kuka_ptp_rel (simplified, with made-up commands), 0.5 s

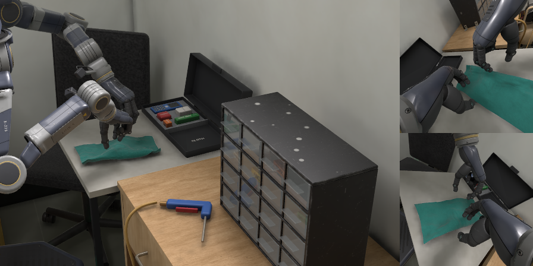R joints 77 35 -88 117 58 -79 -17, 378 -127 56, -9 10 -99, 64 77 2, 40, tips 15 19 124, 24 74 126, 6 74 125, -10 40 66, -21 39 59. L joints 35 63 -99 111 37 -62 55, 411 -14 56, -6 -12 -99, -85 53 -1, 40, tips 15 -19 124, 24 -74 126, 6 -75 125, -10 -40 66, -21 -39 59. Torso joints 553. Base. Camera 314 -1838 996, 17 86 -48, 98 -19 0

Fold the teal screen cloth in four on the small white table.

R: PTP_REL {A1 -6.43, A2 -2.46, A3 3.13, A4 -0.97, A5 -10.17, A6 1.04, A7 14.94}
L: PTP_REL {A1 1.46, A2 -2.86, A3 -1.12, A4 4.03, A5 -5.86, A6 -5.46, A7 7.97}
